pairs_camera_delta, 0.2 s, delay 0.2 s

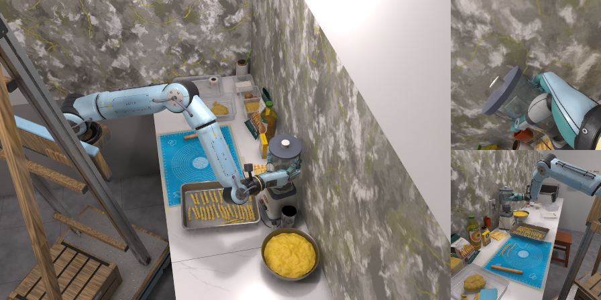R 212 35 1688, 34 -63 70, 94 23 -24, 92, tips 14 -8 124, 21 103 125, 4 94 126, -13 94 122, -28 94 107. Camera 1547, -1 -68 -73

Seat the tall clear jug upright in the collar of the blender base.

position x=+0 y=+17 z=+14 rotation rx=+0.1 ry=+0.0 rz=+0.0 grip=-15 thumb thumb_x=+2 thumb_y=+31 thumb_z=+3 index index_x=-1 index_y=-13 index_z=+3 middle middle_x=+1 middle_y=-12 middle_z=+0 ring ring_x=+0 ring_y=-1 ring_z=+1 little little_x=+0 little_y=+0 little_z=+0
